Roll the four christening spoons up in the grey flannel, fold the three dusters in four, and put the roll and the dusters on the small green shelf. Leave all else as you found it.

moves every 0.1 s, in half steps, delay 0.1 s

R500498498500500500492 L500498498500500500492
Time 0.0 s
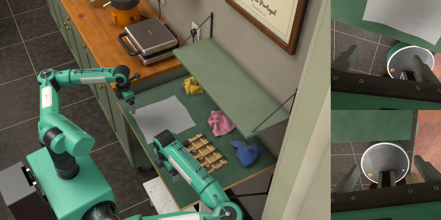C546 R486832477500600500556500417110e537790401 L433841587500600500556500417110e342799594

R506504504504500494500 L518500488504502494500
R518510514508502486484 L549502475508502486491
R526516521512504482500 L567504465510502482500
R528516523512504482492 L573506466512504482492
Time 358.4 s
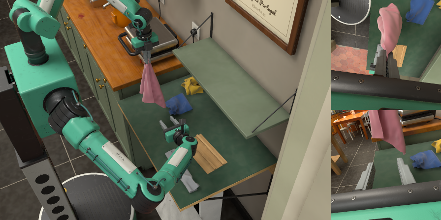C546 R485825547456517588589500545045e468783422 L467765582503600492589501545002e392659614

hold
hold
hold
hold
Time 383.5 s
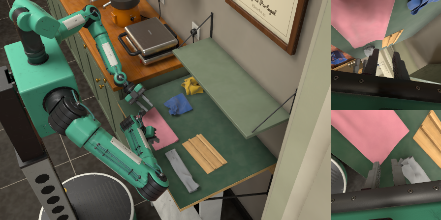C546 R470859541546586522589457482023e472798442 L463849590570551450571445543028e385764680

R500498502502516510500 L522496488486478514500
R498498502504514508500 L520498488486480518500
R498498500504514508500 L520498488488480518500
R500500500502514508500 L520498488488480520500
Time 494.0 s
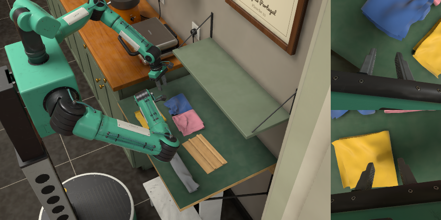C546 R468865582517596521551510414047e483795484 L479853634519597488445501416038e397750676

R498508496e502496502
R500518496
R502520494
R500520494
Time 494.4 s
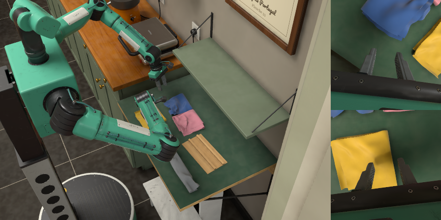C546 R468867582517596521550510414047e483795484 L479853634519597488445501416038e397750676

R500516496 L498498498
R498510498
R498508498
R498508498
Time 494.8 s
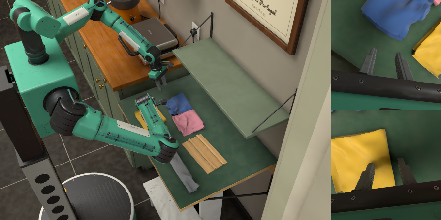C546 R468871582517596521551510414047e482797483 L479853634519597488445501416038e397750676

R500508500
R500506500
R498504498
R498504498500500500495
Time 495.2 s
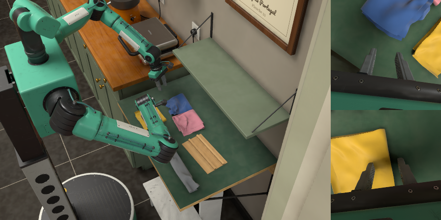C546 R468872582518596521551509414047e482798484 L479853634519597488445501416038e397750676

R498504500
R496502502502500502491
R494502508504500502500
R494502506504500502495
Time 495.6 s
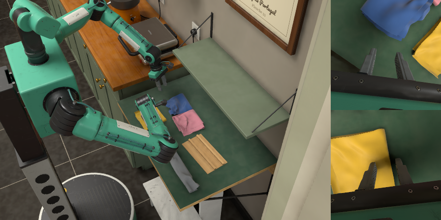C546 R469872581517596520550509414038e482798484 L479853634519597488445501416038e397750676

R492502508
R494502506504500502495
R494502508
R496502506504500502493
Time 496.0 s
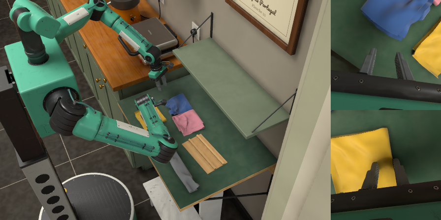C546 R468872583517596522550511414030e481798484 L479853634519597488445501416038e397750676

R494502508
R496500504504500500496
R494500506
R496500504502500500494
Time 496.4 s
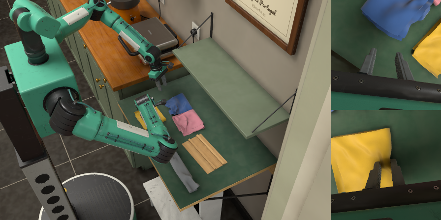C546 R467872584516596523550512414020e481799484 L479853634519597488445501416038e397750676

R496500504
R496500504500500500493
R494498506500500500493
R494500508500500500495
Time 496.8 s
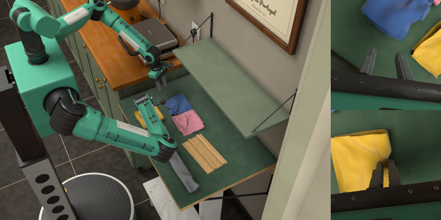C546 R466872585516596524550513414010e481799485 L479853634519597488445501416038e397750676

R496500506500500500495
hold
hold
hold
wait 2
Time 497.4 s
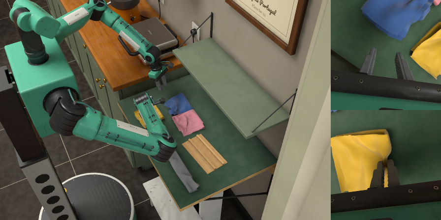C546 R466872586516596524550513414008e480799486 L479853634519597488445501416038e397750676

hold
R500490500
R500480502
R500474504500500498500
R498468504e510482508
